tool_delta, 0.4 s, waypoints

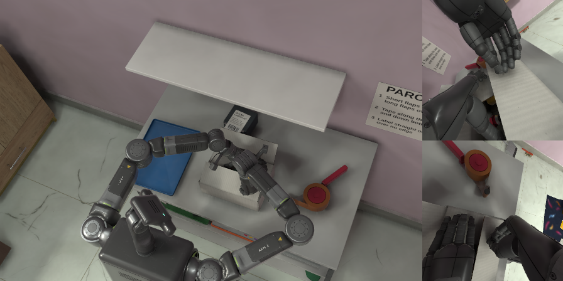R -54 1707 783, -38 83 40, 56 56 -61, 0, tips 12 47 122, 20 50 125, 3 50 125, -12 51 122, -28 53 110. L -61 1761 853, 3 100 0, -94 3 33, 96, tips 15 36 106, 21 -129 107, 2 -131 108, -13 -131 104, -31 -124 85. Base. Camera 1856, -10 86 50, 99 11 0

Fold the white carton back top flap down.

R514515532499502502500t502502498i502496498m500498499l500500500 L501502505498501501500t501498501i500500501m504508504r500500500l500499499 B500500500
